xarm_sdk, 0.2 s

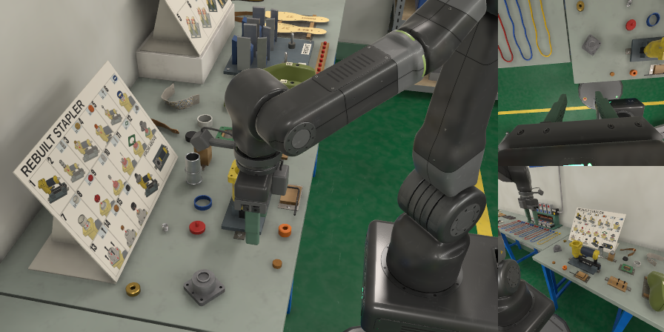R 373 201 1055, 0 1 -100, 0 -100 -1, 54. Base. Camera 261 821 1673, 15 -77 -62, -98 -20 1
arm.set_servo_cartesian([372.5, 200.9, 1055.0, -179.3, 0.1, 0.1])
arm.set_gripper_position(418)
base.move(0.0, 0.0, 0.0)

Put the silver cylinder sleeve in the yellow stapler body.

arm.set_servo_cartesian([399.4, 157.3, 1045.7, -179.8, -0.1, 0.1])
